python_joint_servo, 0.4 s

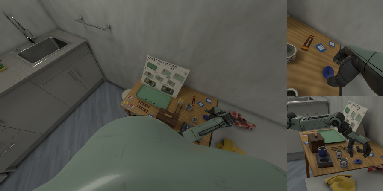R joints 79 26 75 15 -67 -26, 273 -631 55, 0 0 -100, 57 -82 0, 63, tips 19 15 149, 31 97 150, 8 97 150, -13 48 80. Torso joints 673. Base. Camera 97 -13 858, 51 -10 -85, -18 -98 0
arm.servo_j([1.376, 0.447, 1.314, 0.268, -1.172, -0.447])
arm.gripper.move(0.063)
arm.move_thumb(0.019, 0.015, 0.149)
arm.move_index(0.031, 0.097, 0.150)
arm.move_middle(0.008, 0.097, 0.150)
arm.move_ring(-0.013, 0.048, 0.080)
torso.move(0.673)
base.move(0.000, 0.000, 0.000)

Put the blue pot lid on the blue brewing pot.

arm.servo_j([1.380, 0.433, 1.279, 0.276, -1.126, -0.465])
arm.gripper.move(0.034)
arm.move_thumb(0.019, 0.031, 0.149)
arm.move_index(0.031, 0.082, 0.150)
arm.move_middle(0.008, 0.081, 0.150)
base.move(0.000, 0.000, 0.001)
